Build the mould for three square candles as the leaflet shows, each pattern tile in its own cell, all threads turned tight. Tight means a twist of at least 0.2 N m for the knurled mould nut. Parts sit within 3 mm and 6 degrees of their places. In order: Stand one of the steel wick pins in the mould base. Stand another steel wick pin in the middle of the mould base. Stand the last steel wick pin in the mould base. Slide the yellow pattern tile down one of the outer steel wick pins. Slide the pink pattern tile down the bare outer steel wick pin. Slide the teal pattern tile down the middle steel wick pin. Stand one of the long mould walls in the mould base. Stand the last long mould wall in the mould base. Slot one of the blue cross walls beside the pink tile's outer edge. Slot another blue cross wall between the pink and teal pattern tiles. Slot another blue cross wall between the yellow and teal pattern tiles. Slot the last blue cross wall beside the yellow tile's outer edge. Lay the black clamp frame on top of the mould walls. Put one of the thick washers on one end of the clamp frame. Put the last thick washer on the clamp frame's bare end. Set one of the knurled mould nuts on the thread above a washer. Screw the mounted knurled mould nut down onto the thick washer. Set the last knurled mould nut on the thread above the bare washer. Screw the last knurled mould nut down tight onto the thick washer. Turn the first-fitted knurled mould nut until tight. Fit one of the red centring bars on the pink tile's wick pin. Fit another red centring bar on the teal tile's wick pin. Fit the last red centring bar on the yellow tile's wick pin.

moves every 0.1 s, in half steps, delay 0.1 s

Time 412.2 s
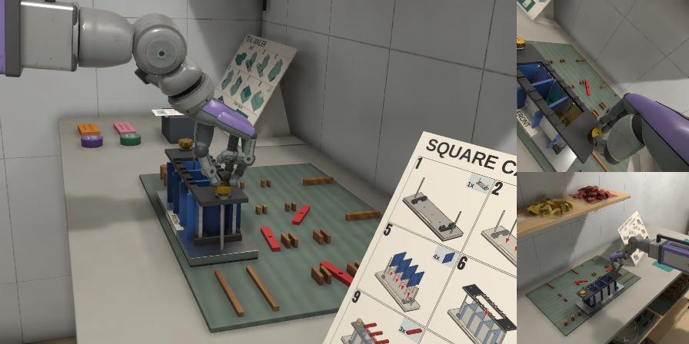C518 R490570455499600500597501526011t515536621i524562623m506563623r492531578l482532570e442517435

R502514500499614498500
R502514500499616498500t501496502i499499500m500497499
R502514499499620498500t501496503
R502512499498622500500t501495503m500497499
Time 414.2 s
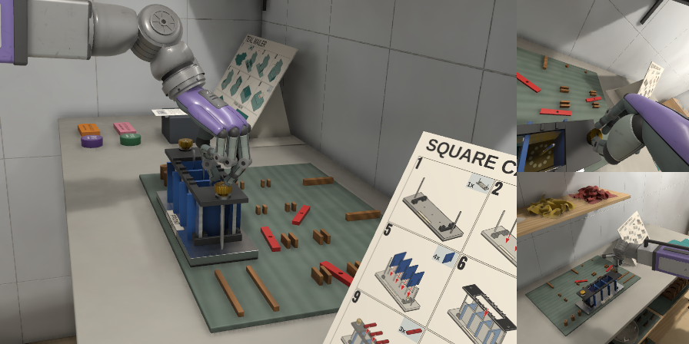C518 R491569455498600499598502482012t515534622i523561623m506561622r492531578l482532570e441516443

R499498496503388497500
R501498496502386499500
R503496497504384501500
R502496499504382501500
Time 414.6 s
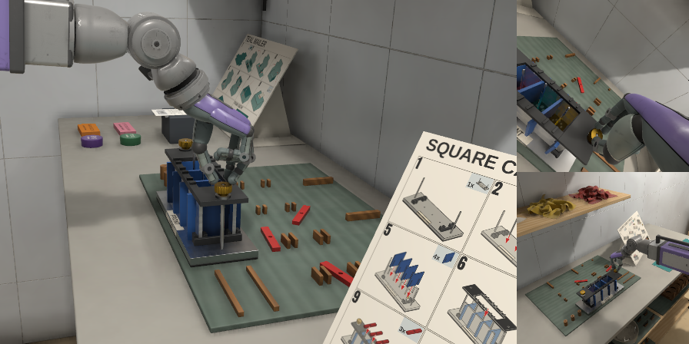C518 R490569455499600498582502557012t515534622i523561623m506561622r492531578l482532570e448516427

R500496498504382499500
R500496498504382501500
R500502498504406501500
R500514498501450502500
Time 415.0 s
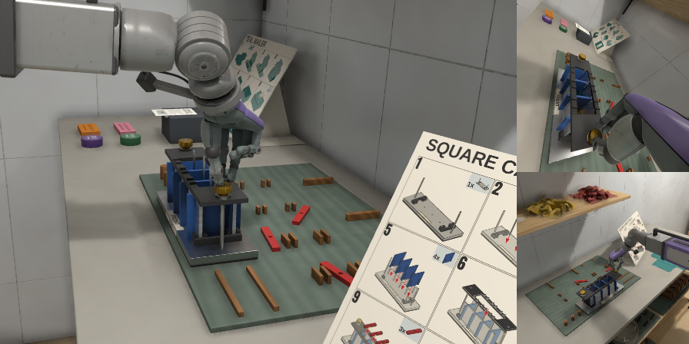C518 R491569455501600499515501599012t515534622i523561623m506561622r492531578l482532570e467517422

R498520500501508502500
R498514500501566502500
R500514500500604500500t500499501i500501500
R500514500500620500500
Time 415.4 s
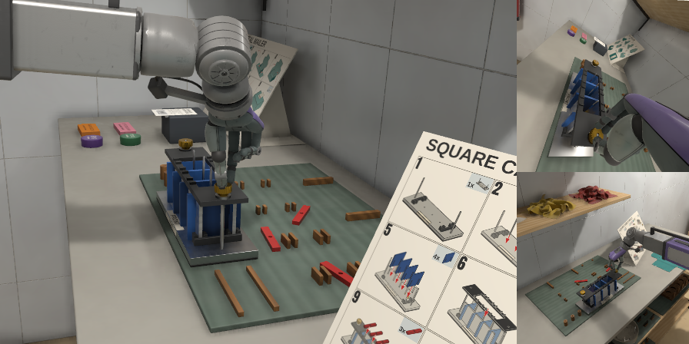C518 R491570455499600500531501595011t514535621i523561623m506561623r492531578l482532570e459518423

R500514500500618498500t501499502
R500514500500612498500m500499501
R500514500500612498500t502498502
R502514500500612498500t502497502i501500500
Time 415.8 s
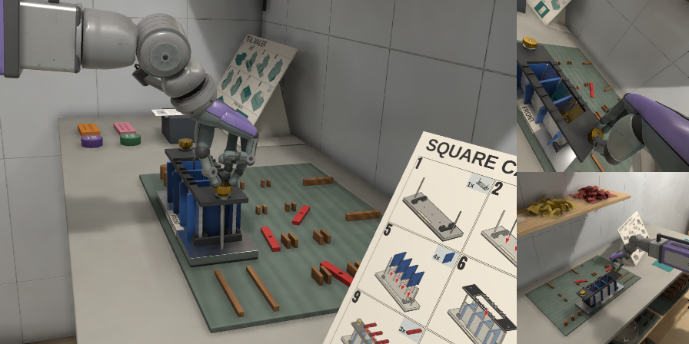C518 R490570455499600500590501544011t514536621i523562623m506562623r492531578l482532570e443517433

R502514500500614498500
R502514500499616498500t501496502
R502514500499620498500
R502514499498620500500m500498499
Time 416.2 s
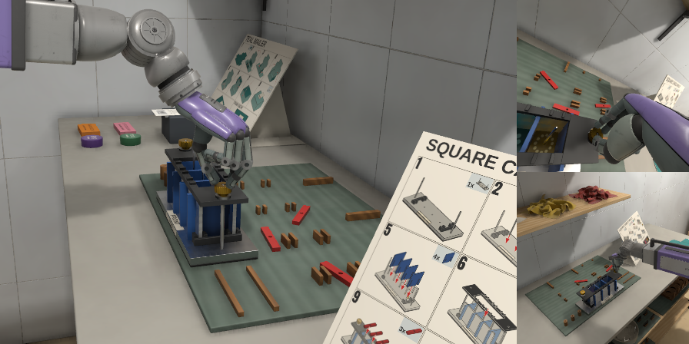C518 R490570455500600501590501457011t515536621i524562623m506562624r492531578l482532570e442518451

R502514499498620500500t501495502i499499500
R502514499498620500500
R502514499498622500500
R502514499498622501500t501495502
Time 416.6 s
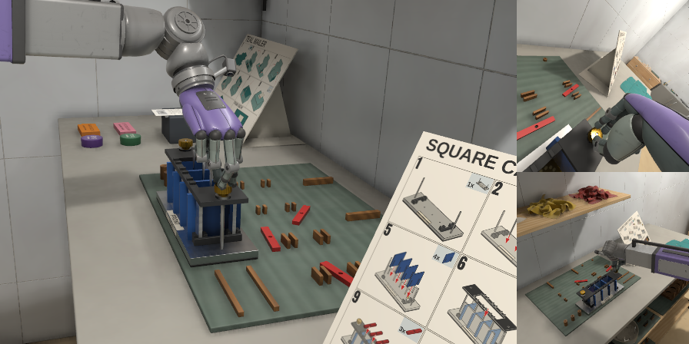C518 R490570455501600501529501404011t515535622i524561623m506561623r492531578l482532570e457518466

R502510499498606501500
R502498499498566501500
R502490499t503495503
Rt503495502m500501500
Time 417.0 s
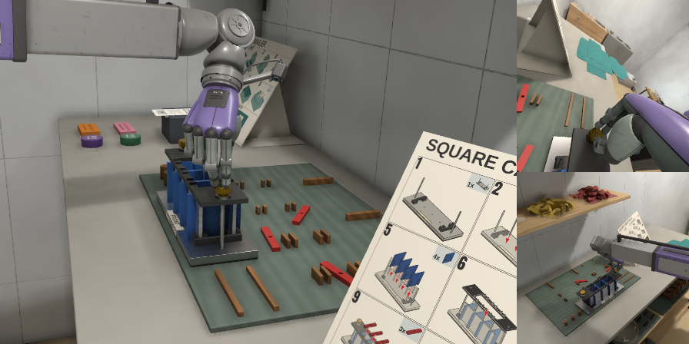C518 R490570455501600500481500402013t515532623i523561622m506560623r492531578l482532570e470517470

Rt500501499
Rt499504498
hold
Ri500501500m500501500
R499496498
R500496498
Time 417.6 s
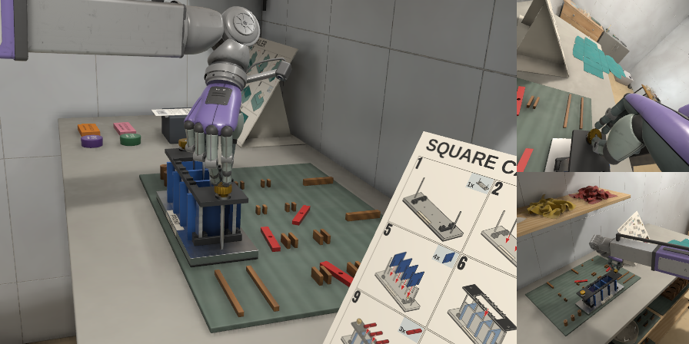C518 R491569455500600500481500402013t515534622i523561623m506561623r492531578l482532570e471517470

R500496498500472500500
R500498498500434500500
R497498497500406500500
R496498499500398500500
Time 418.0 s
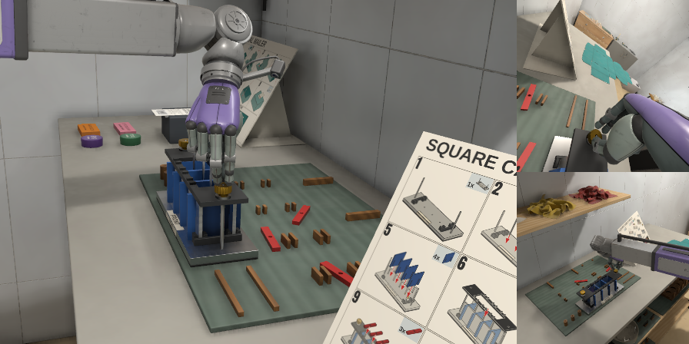C518 R491569455500600500509500400013t515534622i523561623m506562623r492531578l482532570e461517468

R498498500500398500500
R499498498500396498500
R499498498500398498500
R499498498500396498500
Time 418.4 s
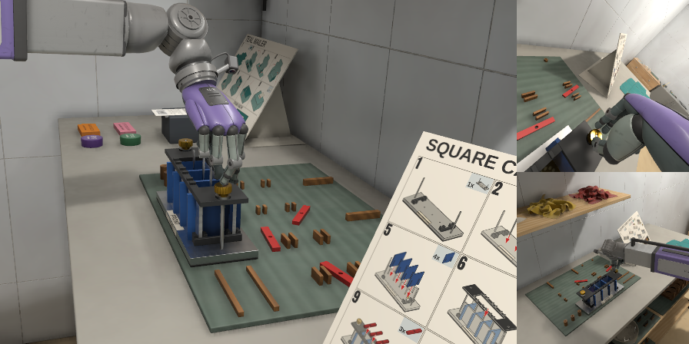C518 R491569455499600500572500431013t515534622i523561623m506562623r492531578l482532570e446516457

R498500500502396499500
R497498497502396499500
R499498498502398499500
R499496498502398499500
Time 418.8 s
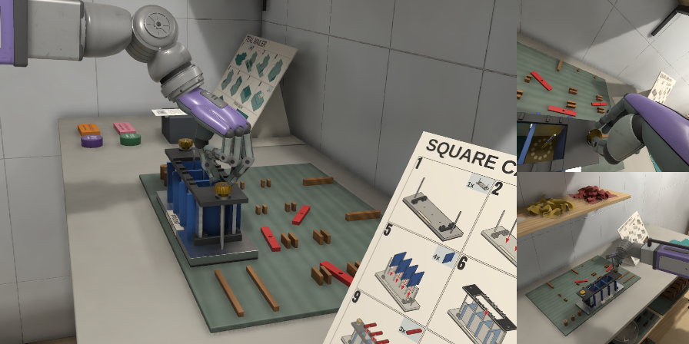C518 R491569455499600499600501495013t515534622i523561623m506562623r492531578l482532570e441516440

R500498498502398499500
R501496496502400499500
R501504496502426499500
R500516498504462499500
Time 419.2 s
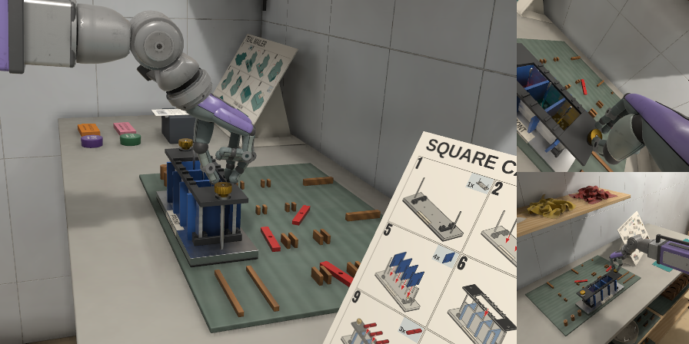C518 R491569455500600499577501563013t515534622i523561623m506562623r492531578l482532570e448517428

R498524500
R498526500t500499500
R502528500
Rt501496501
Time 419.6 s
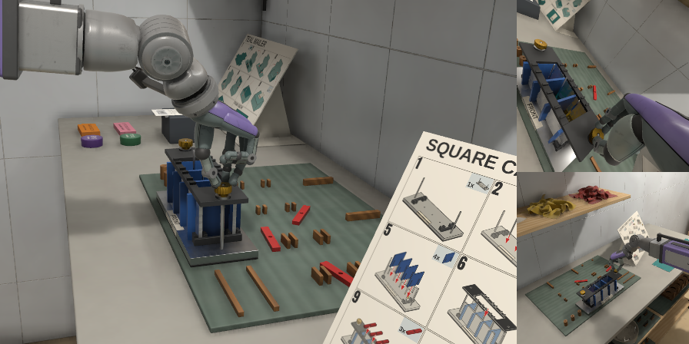C518 R490570455500600500574499567012t514535620i524562623m506563623r492531578l482532570e449518426

Rt501502500i500497499m500498499r500500499
Rt502509498i499494498m500495498r500499496l501500497
Rt503517495i498490498m500491497l501499496
Rt504528488i497484495m499486494r500499496l502499496
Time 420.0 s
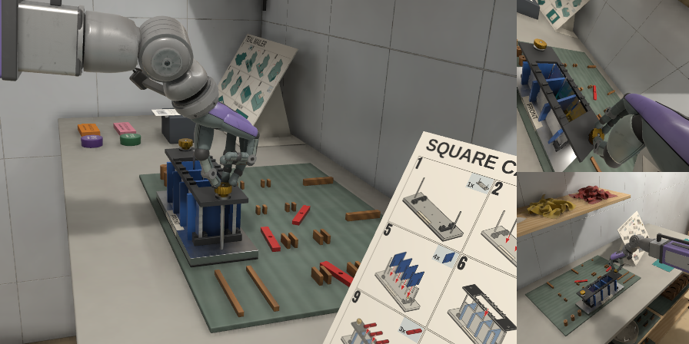C518 R490570455500600500574500567012t514534620i524561622m506562622r492531577l482532568e449518427

R502524500500504500500t506537479i497478492m499480490r500499496l501499496
R502524500500518500500r500499496l501500496
R502524500500556502500r500499496l501500496
R504524501500588502500i493491496m505485492r500499496l501500496
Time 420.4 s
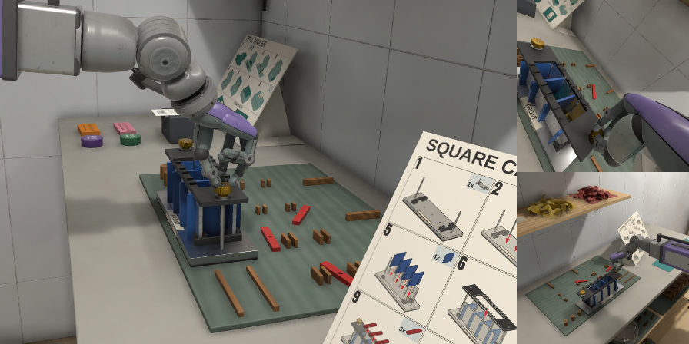C518 R490571455500600500580500559002t514538619i528551620m500558620r492530572l483531563e446518429

R504524501500606500500i493490496r500499496l501500496
R506524501500612500500
R505524503500614500500i493484493m501480490r500499496l500500497
R505524503500616500500
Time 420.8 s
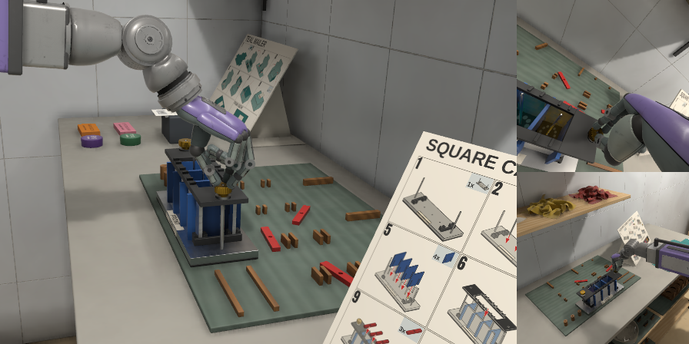C518 R490570454500600500600500491006t512539619i526556622m508562622r492529568l484531559e441518445

R504524501500620500500i494483493r500500496
R504522501500618500500i493486494m504487493
R504522499500620502500
R507522498499618504500i494480493r500501498
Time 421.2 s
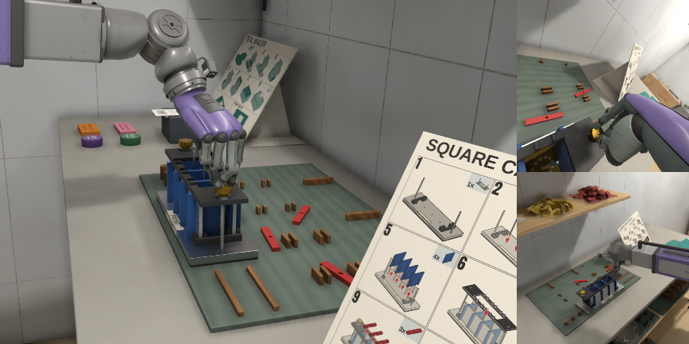C518 R490571455501600501561500421002t510540619i525559622m504556620r492528565l483531557e451519462

R512522503500618502500
R511522505500608502500
R509520506500568502500
R508518510502526500500t515523485
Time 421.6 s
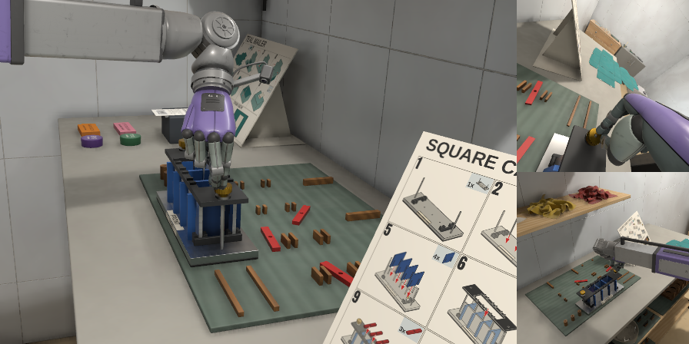C518 R490571453500600499489499401000t504547615i518551620m508554619r492529564l483531556e469520469

Rt515522486
hold
Rt515522488
R508506510t514518490i502489495m497490495r499500500l500500502
R510488511t511505499i503497499m498496499r499500506l500500505
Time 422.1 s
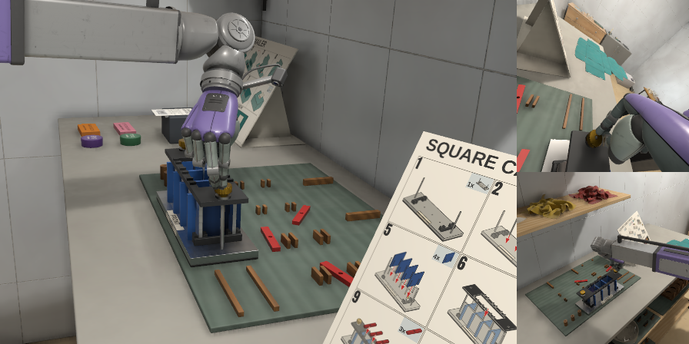C518 R490571453500600499485499401000t506549615i519552620m508557620r492529565l483531557e469519469

R510480509502472500500t509489506i503506502m498502502r499501506l500501511
R505486505502428500500t505483507i501507502m500504502r500502511l499501512
R500494500500396500500t504485506m499504501
R496496499501384498500l500501506
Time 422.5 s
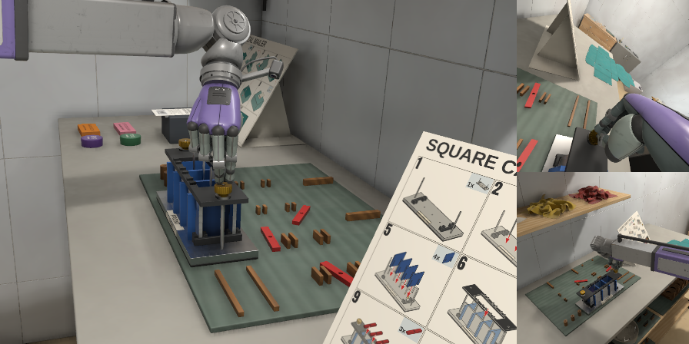C518 R491569455499600500526500403009t514536621i523560622m507561622r492531576l482531568e460517468

R498498500500382498500r500501502
R496498499500382498500
R496498499500384498500
R496498499502382499500
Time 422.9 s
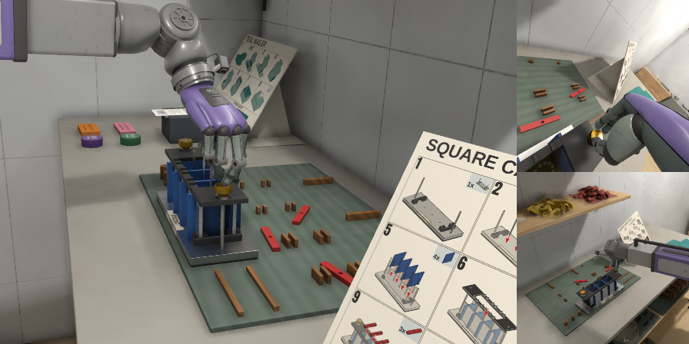C518 R491569455499600499582501443013t515534622i523561623m506562622r492532578l482532570e444516453

R499504498503408497500
R499514496503454497500
R499522498
R499524498
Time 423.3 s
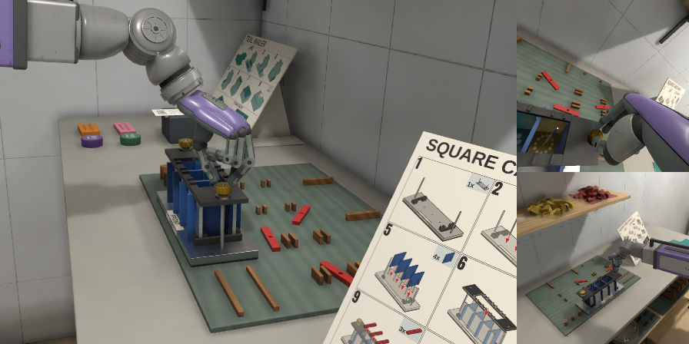C518 R491570455500600500600500491013t515534621i523561623m506562622r492532578l482532570e440518443

R500524498
R502524499i500499500
Rt500504499i500496499m500498499r500499498l500500499
Rt501511497i499493498m500494498r500499496l501499497
Rt502518494i498489497m500491497l502499496
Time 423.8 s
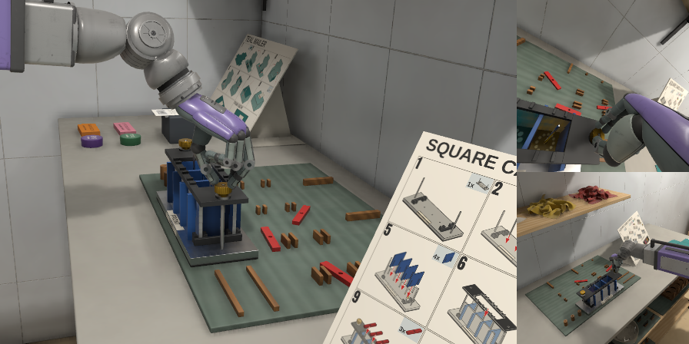C518 R490571455500600500600500492012t515535620i524561623m506563622r492531578l482532570e441518443

Rt504527488i497484495m499486494r500499496l502499496
R502524499500504500500t506536480i497479493m499481491r500499496l502499496
R502524499500516500500t506536479i497481493r500499496l501499496
R502524499500552502500m500480491r500499496l501499496
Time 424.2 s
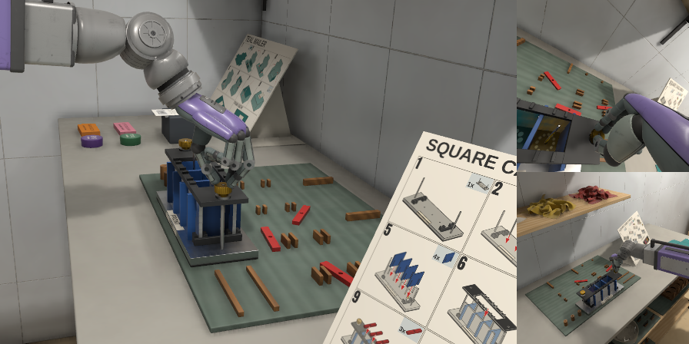C518 R490570455500600501599500490007t515536620i524555621m505562622r492530573l484530564e440518444

R503524497500588502500m500480490r500499496l501500497
R502526492498610501500t509536478r500499496l501500497
R500526492498616501500m497481491r500499496
R496524491500620502500
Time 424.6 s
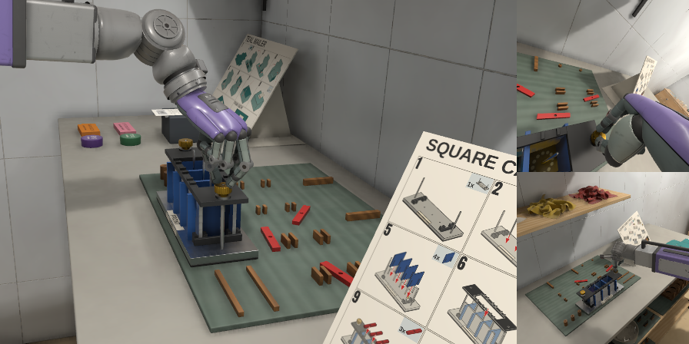C518 R492570456501600501577500436008t510536620i518557621m506561621r492529569l484530560e448518459

R494524490500622502500i502481493r500499496l500501499
R492524492500622502500
R489524493499612504500
R489524495499570504500r499500497l500501499
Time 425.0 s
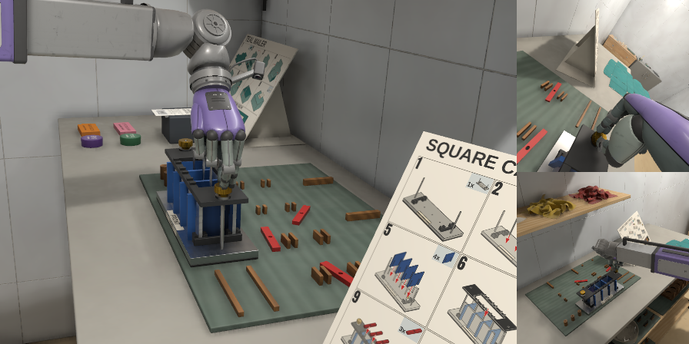C518 R493571455502600500506500400007t506536620i518555621m505561620r493528566l483530558e468518469

R488524499499530504500
hold
R485522502
Rt517537480m500483493r500501499
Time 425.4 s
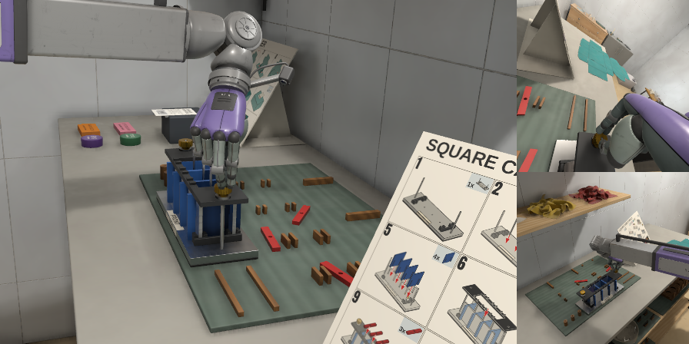C518 R493571454500600500485500401006t503535619i519553620m505560620r492528564l483531557e471519470

R483510504t516534483i502487495m500485494r500501500l500500502
R483492504t513520493i502495498m499492498r500501505
R487484503500474500500t510503500i502505501m498499501r500501506l500500509
R490486499500430500500t507496502i501511503m498500502r499502511l500501512
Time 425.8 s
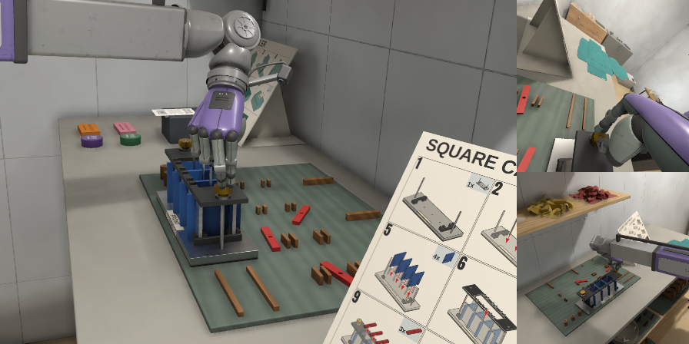C518 R491570455500600500487500401002t510539620i522548619m508562622r492529567l483531558e468517470

R495492497501396498500m499503502
R499498498501386498500r499502506
R499498498500384498500r500501502
R499498498500382498500l500501502
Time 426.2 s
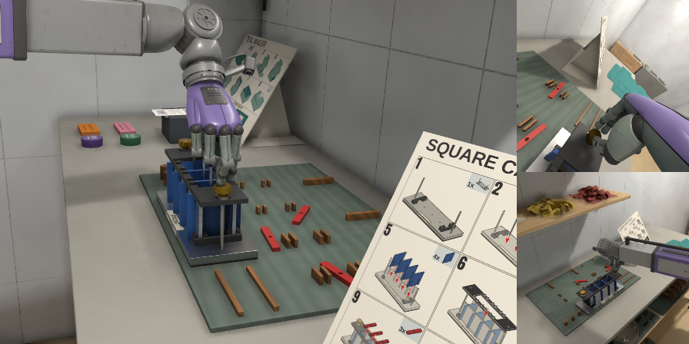C518 R491569455499600500553500415013t515533622i523562623m506561623r491531578l482532569e450517461

R499498498500382498500
R498498500502384499500
R499504498503410497500
R499514496501454496500
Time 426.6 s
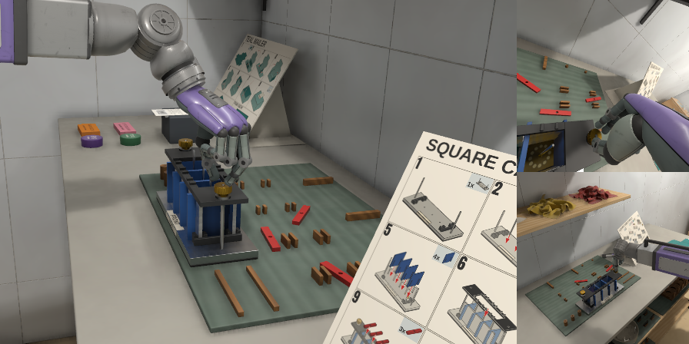C518 R491569455499600500599501486014t515533622i523562623m506562623r491532578l482532570e441517444

R500522498
R500524498
R500524498502500500500
Rm501501500
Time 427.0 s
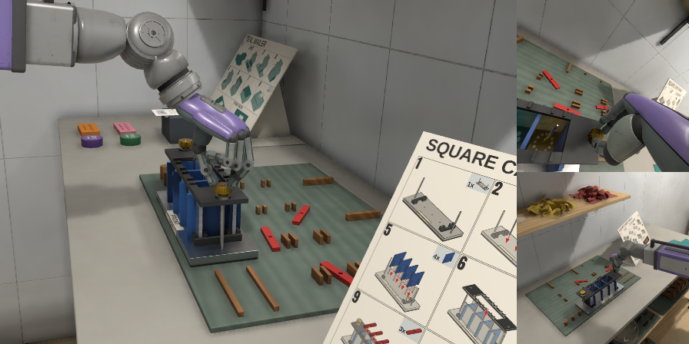C518 R491571455501600500600499491014t515533622i523562623m506561623r491532578l482532570e440518443

hold
Rt500501501
Rt500501500i500498500
Rt501507498i500495499m500498500r500499498l500500499
R502524500500504502500r500499497l501500498
R502524500500516502500i499495499r500499496
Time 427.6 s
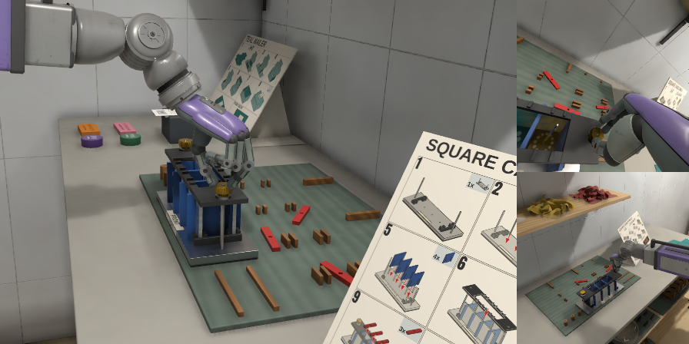C518 R491571455501600500600499491014t515533621i524563623m506561622r491531578l482532569e440519443

R500524500500552502500
R500524500500588502500l501499499
R500524498500610500500
R500522498500616500500
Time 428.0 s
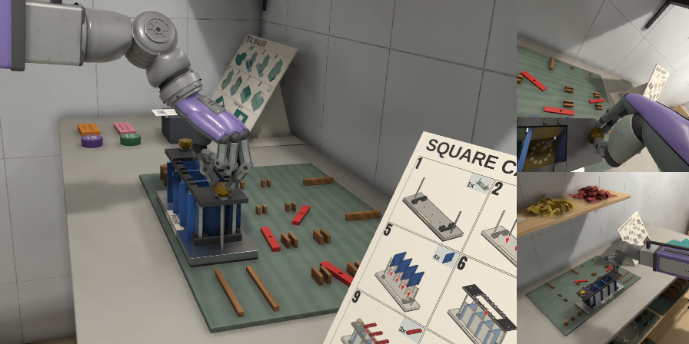C518 R491571455500600501588500452014t510535620i525563623m507565623r491531575l482532567e444519454

R502520499500620500500
R502520500498620501500t507504501i498493499m499494498r500500498
R504520501498620501500t508504501i498492499l500500499
R504518501498608501500t510504500i498491498m500494497r500499497
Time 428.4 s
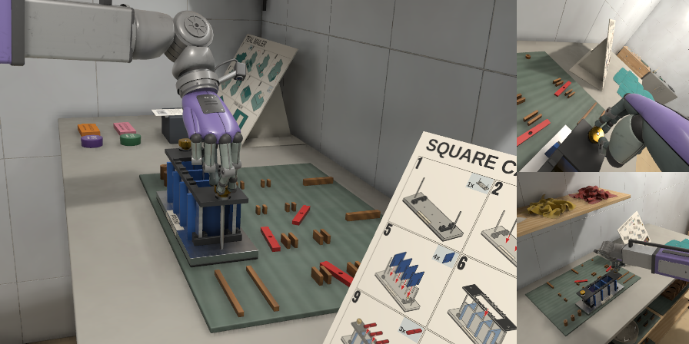C518 R490571454500600501526501403008t506540617i524564623m506562623r492531575l483531567e461519468

R506516501498572501500t511504501m500495498
Rt512503501i498491498m500495498r500499497
Rt512503501i498490498l501500499
Rt512504501m500494498
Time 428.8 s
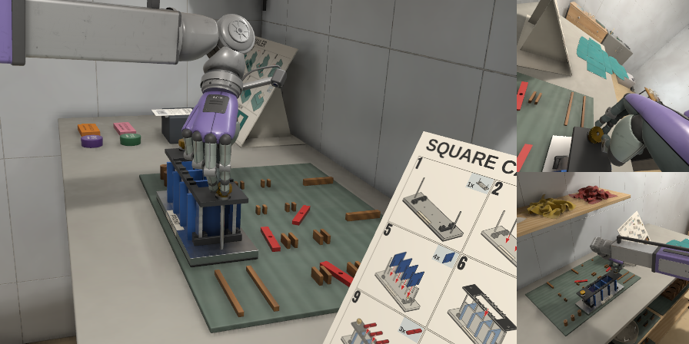C518 R490572455500600500485500401004t504544616i524564623m506561622r492530573l482531565e469520470

Rt511505500i498489497m500494497r500500498
R506506500t511503501i498491498m500495498r500500499
R506490500t509497503i499495499m500499499r500501502l500501502
R506474501t508490505i499499500m500502501r500501503l500500504
R504460501t508489505i500501500m500504501l500500505
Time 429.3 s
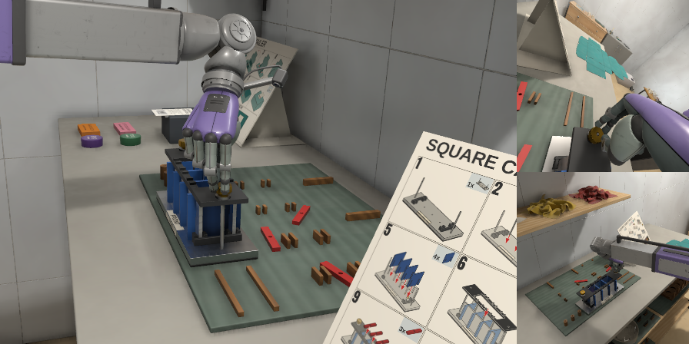C518 R490571454499600500485500401005t504541618i524563623m506560622r492530573l482531565e470518470

R502466499t510490503r499501503l500500504
Rt505495501r499501503
R499494498l500501502
Rr500500501
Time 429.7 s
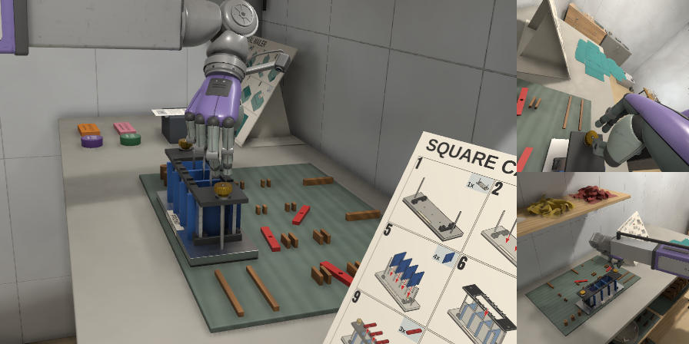C518 R491566455500600500485499401019t515531622i524564623m507565623r491532578l482531570e470514470

Rl500501501
Rt500502501i500498500m500498500
R498498501500496500500t500503499i499496499m500498499
R497498505500490500500t501511497i499492499m499494498r500499497l501500498
R495496513500480498500t500501500i499500500m500499500r500500499l501501501
R493496519502472499500t500506498i500498499m500497499r500500499l501500500
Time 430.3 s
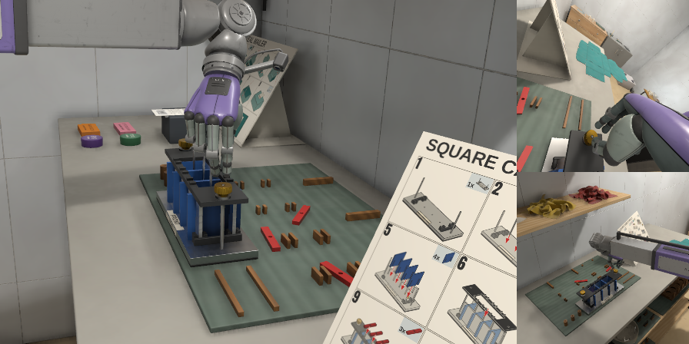C518 R490565456500600499489499401008t516537620i523559622m506561622r491531577l482532569e467514471

R490496524500466500500t499496502i501503501m500502501r500500501l500501502
R489496526500462500500
R489496528500460500500
R489496526500460500500i500501500
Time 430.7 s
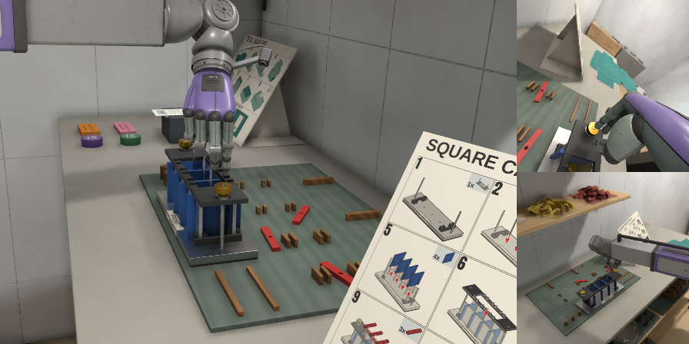C518 R489565461500600500514500401012t515535622i524561623m506562623r491531578l481532570e459513474

R489496526500462500500
R487496526502462499500
R487498526502462499500
R489498526500460500500
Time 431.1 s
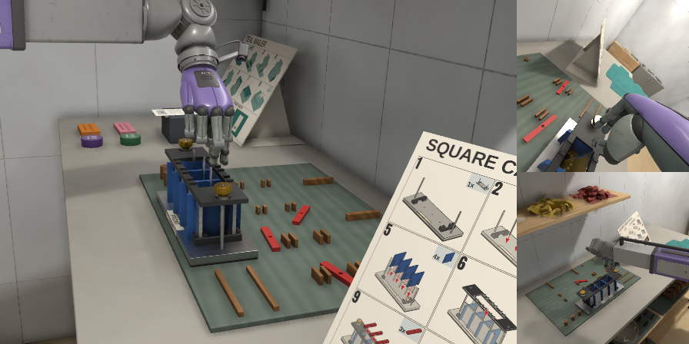C518 R486564468500600500543500410013t515534622i524562623m506562623r491531578l481533570e451513476

R489498526500462500500
R489498526500462500500
R489498526502462499500
R489498526502462499500
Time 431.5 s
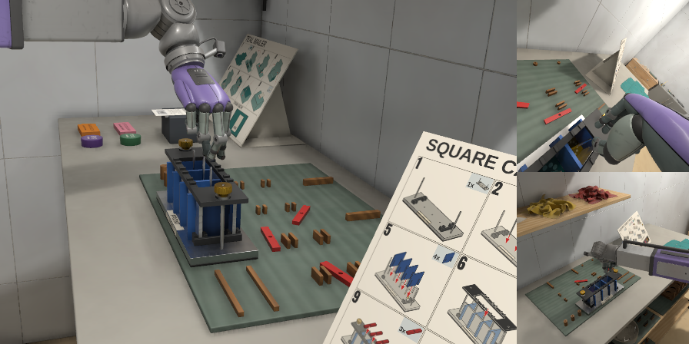C518 R484564473500600499563499423013t515534622i524562623m506562623r491531578l481533570e444513476

R490498524502462500500
R489498526500460500500
R489498526500460500500
R489498526500462500500
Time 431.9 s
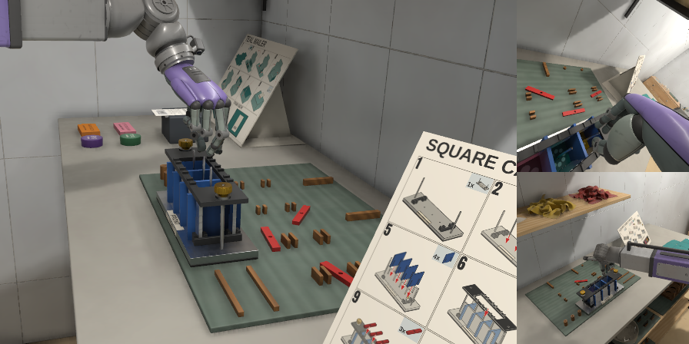C518 R482564479500600499582500443013t515534622i524562623m506562623r491531578l481533570e438513475

R489498526502462500500
R489500526502462499500
R490500524502462499500
R490498524502462500500
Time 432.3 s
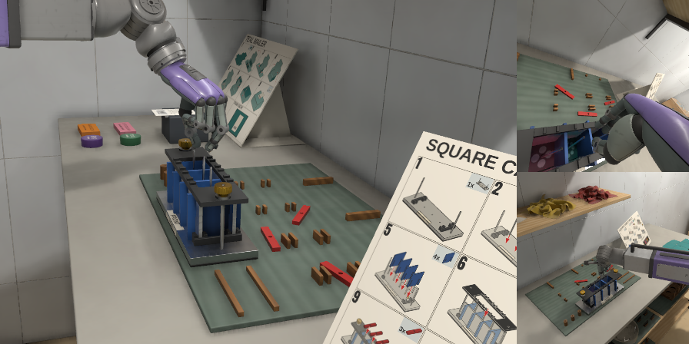C518 R480564484500600500594500467013t515534622i524562623m506562623r491531578l481533570e433513473

R490498524500462500500
R489498526500462500500
R489498526502460500500
R491498527502462500500
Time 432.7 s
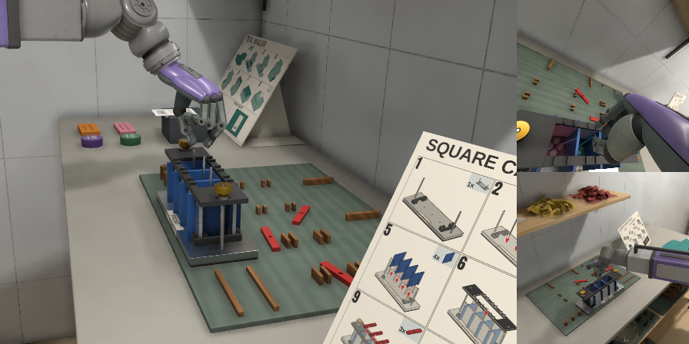C518 R478564491500600499600500497013t515534622i524562623m506562623r491531578l481533571e431513471

R492498525502462500500
R490498524502462500500
R490498524502460500500
R489498526502462500500
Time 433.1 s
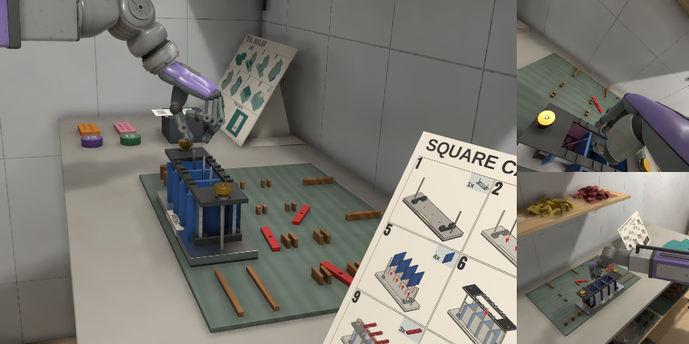C518 R476564497500600500597500525013t515534622i524562623m506562623r491531578l481533571e431513470

R489500526502462500500
R489500526500462500500
R489500526500460500500
R491500527502462500500
